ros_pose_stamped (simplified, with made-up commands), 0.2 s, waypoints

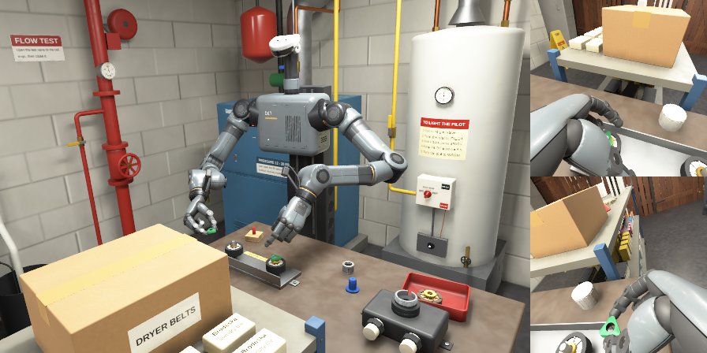R 634 8 933, 9 80 -60, 95 -24 -18, 11, tips 17 26 123, 25 62 125, 6 45 63, -14 43 56. L 611 245 958, 18 -58 -79, -89 -44 12, 55, tips 17 5 124, 27 -90 124, 6 -44 75, -13 -41 66. Camera 1458 803 1443, -79 -54 -28, -55 83 -5
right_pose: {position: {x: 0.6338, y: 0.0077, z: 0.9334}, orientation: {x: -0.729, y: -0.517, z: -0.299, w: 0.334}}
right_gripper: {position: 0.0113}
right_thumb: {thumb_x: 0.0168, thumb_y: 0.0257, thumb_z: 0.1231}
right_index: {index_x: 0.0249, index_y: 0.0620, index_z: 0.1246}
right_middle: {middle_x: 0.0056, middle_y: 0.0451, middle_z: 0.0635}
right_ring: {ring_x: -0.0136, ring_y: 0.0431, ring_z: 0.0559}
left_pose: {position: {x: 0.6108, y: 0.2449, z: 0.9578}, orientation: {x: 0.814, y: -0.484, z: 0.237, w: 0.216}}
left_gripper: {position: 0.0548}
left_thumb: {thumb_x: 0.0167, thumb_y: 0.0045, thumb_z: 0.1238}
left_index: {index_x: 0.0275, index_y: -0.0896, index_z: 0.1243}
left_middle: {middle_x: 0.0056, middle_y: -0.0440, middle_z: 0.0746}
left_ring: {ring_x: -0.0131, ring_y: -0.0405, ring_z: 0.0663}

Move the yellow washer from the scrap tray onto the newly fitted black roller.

right_pose: {position: {x: 0.6339, y: 0.0078, z: 0.9334}, orientation: {x: -0.729, y: -0.517, z: -0.299, w: 0.334}}
right_gripper: {position: 0.0000}
right_thumb: {thumb_x: 0.0184, thumb_y: 0.0328, thumb_z: 0.1219}
right_index: {index_x: 0.0238, index_y: 0.0556, index_z: 0.1226}
right_middle: {middle_x: 0.0056, middle_y: 0.0451, middle_z: 0.0633}
right_ring: {ring_x: -0.0135, ring_y: 0.0431, ring_z: 0.0559}
left_pose: {position: {x: 0.6037, y: 0.3240, z: 0.9581}, orientation: {x: 0.856, y: -0.441, z: 0.200, w: 0.179}}
left_gripper: {position: 0.0360}
left_thumb: {thumb_x: 0.0169, thumb_y: -0.0080, thumb_z: 0.1170}
left_index: {index_x: 0.0265, index_y: -0.0740, index_z: 0.1089}
left_middle: {middle_x: 0.0056, middle_y: -0.0438, middle_z: 0.0742}
left_ring: {ring_x: -0.0133, ring_y: -0.0405, ring_z: 0.0660}
